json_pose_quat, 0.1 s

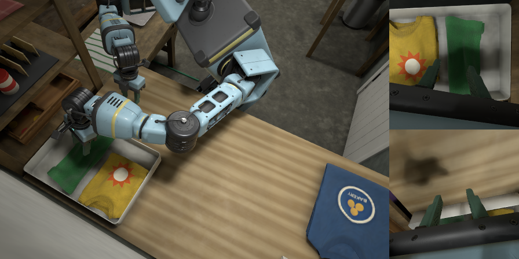R 457 66 124, 15 11 -98, -61 79 0, 46. L 679 220 163, 33 13 -94, 36 -93 0, 51. Base. Camera 501 693 991, -23 -40 -89, -91 41 4
{"right": {"position": [0.457, 0.066, 0.124], "rotation": [0.088, -0.322, 0.942, 0.029], "gripper": 0.046}, "left": {"position": [0.679, 0.220, 0.163], "rotation": [0.033, -0.968, -0.178, -0.175], "gripper": 0.051}, "base": [0.000, 0.000, 0.000]}

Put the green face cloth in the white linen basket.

{"right": {"position": [0.453, 0.065, 0.124], "rotation": [0.085, -0.323, 0.942, 0.029]}, "left": {"position": [0.677, 0.219, 0.163], "rotation": [0.032, -0.969, -0.178, -0.170]}}
